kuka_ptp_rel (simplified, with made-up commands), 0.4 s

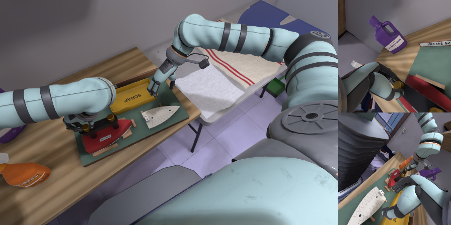R joints 47 70 -48 111 127 -76 -31, 396 -201 179, 0 -1 -100, -7 100 -1, 51, tips 13 8 104, 18 71 105, 4 71 105. L joints 82 27 -86 102 123 -145 -144, 413 77 138, -1 0 -100, -39 -92 0, 18, tips 13 -23 105, 18 -54 106, 4 -54 105. Torso joints 307. Base. Camera 88 -36 620, 43 -27 -86, -49 -87 3

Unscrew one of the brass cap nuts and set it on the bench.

L: PTP_REL {A1 0.67, A2 -0.45, A3 -0.65, A4 -1.17, A5 1.04, A6 0.78, A7 1.50}
L: GRIP(0.9)
L: SET_thumb({thumb_x 1.8, thumb_y -15.7, thumb_z -6.1})
L: SET_index({index_x -0.8, index_y 10.1, index_z -3.9})
L: SET_middle({middle_x -0.1, middle_y 4.7, middle_z -2.2})
